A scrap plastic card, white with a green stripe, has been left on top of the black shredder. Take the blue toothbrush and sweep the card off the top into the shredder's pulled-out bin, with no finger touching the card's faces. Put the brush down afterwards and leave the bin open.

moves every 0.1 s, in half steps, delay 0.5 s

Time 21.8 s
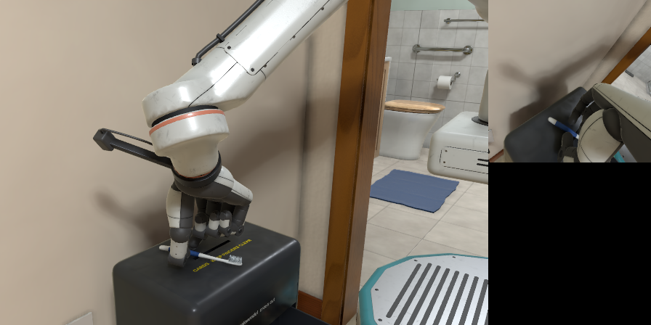C517 R484588410487599504530500595009t525545654i525588656m509563599r486557587l469557580e562465413

R503458501t498488501i498511500l501499501
R506442495t499491500l501499501
R513434489
R521436483
R526452481
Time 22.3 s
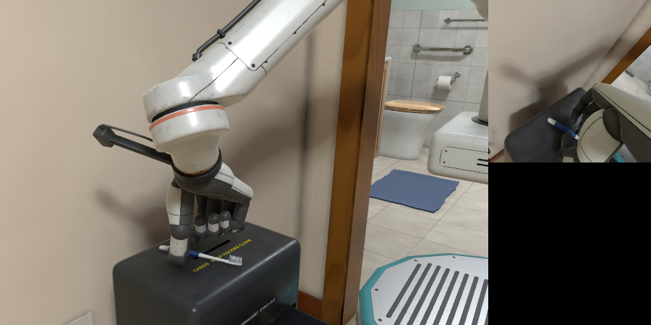C517 R484585410487599504530500595011t525543654i525590657m509562605r486557593l469556583e563462414

R523466484500500500500
R515478490
hold
R502498499
hold
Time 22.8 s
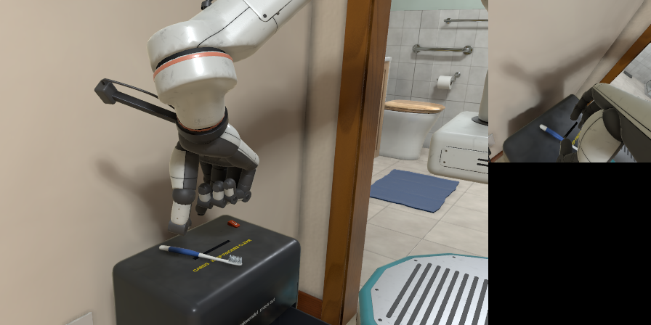C517 R487571408486599504530500595027t523533654i523600657m509562605r486557594l470555584e567453414

hold
hold
hold
hold
hold
